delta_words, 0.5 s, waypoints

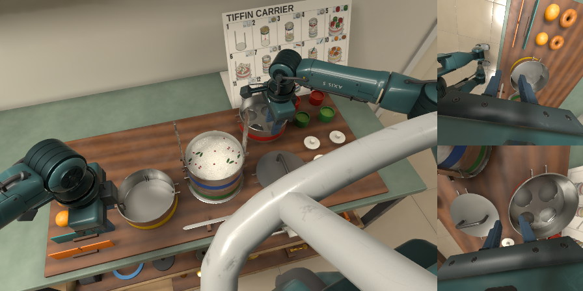R 143 644 500, 0 100 0, -24 0 97, 36. L -232 553 199, 1 100 1, -23 0 97, 36. Base. Camera 748, -1 83 55, 100 2 0

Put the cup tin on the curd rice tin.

R right 3 down 37 near 1 tipaway 0 close 16 L right 0 B500500500
